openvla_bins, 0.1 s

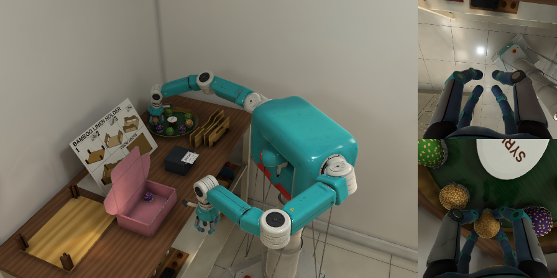R -305 -103 2191, -16 66 73, -46 61 -65, 28, tips 0 -20 122, 21 0 122, 0 21 123, -21 0 122. L -5 340 1486, 2 80 60, -43 -54 73, 26, tips 0 20 123, 19 0 123, 0 -19 123, -19 0 123. Base. Camera 1261, -2 -80 -60

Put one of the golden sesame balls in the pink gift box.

130 124 117 128 125 126 26 128 128 128 128 128 128 128 128 128 128 128 128 128 128 128 128 128 128 53 128 128 128 128 128 128 128 128 128 128 128 128 128 128 128
